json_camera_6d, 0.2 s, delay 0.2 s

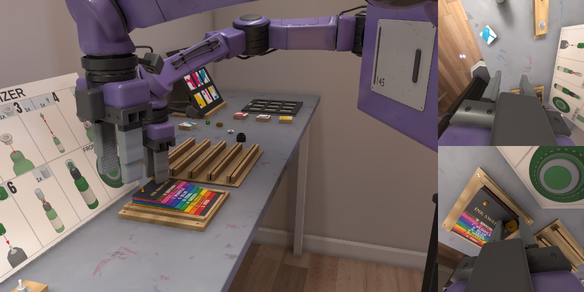R -138 63 938, 1 95 32, -60 -25 76, 34. L -136 30 578, 1 95 32, -77 -20 61, 42. Base. Camera 1273, -1 -95 -32
{"right": {"position": [-0.138, 0.063, 0.938], "rotation": [-0.802, 0.199, -0.563, -0.597, -0.251, 0.762], "gripper": 0.034}, "left": {"position": [-0.136, 0.030, 0.578], "rotation": [-0.641, 0.252, -0.725, -0.768, -0.198, 0.609], "gripper": 0.042}, "base": [0.000, 0.000, 0.000]}

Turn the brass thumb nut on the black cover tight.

{"right": {"position": [-0.138, 0.063, 0.938], "rotation": [-0.152, 0.318, -0.936, -0.988, -0.040, 0.147], "gripper": 0.034}, "left": {"position": [-0.136, 0.030, 0.578], "rotation": [-0.641, 0.252, -0.725, -0.768, -0.198, 0.610], "gripper": 0.042}, "base": [0.000, 0.000, 0.000]}
